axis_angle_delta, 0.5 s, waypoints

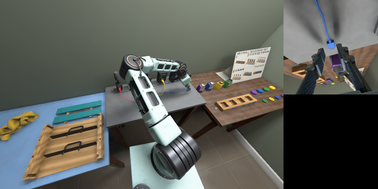R 492 -364 53, 5 -57 -82, 100 8 1, 33. Camera -4 122 640, 63 -11 -77, -17 -99 0

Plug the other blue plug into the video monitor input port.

position: 0.4 -1.8 -2.5; rotation: 0.08 0.69 -0.72 0.7
